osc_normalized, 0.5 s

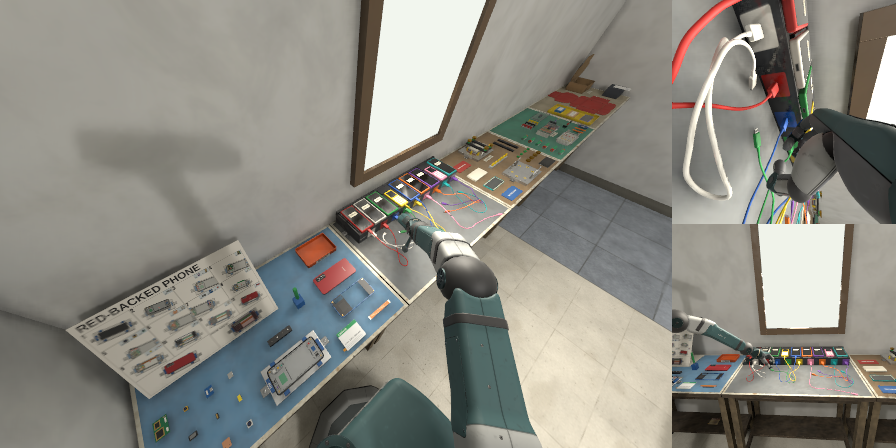R 644 533 44, 61 -6 -79, 15 99 4, 10, tips 18 29 107, 18 64 108, 6 43 74. Base. Head 52 50. Camera -13 234 825, 40 51 -77, 79 -62 0

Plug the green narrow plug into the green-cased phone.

[-0.050, 0.093, -0.150, -0.001, 0.000, 0.030, 0.78, 0.000, 0.000, 0.000, 0.000, 0.006, 0.000, 0.000, 0.000, 0.000, 0.000, 0.000, 0.000, 0.000, 0.000]
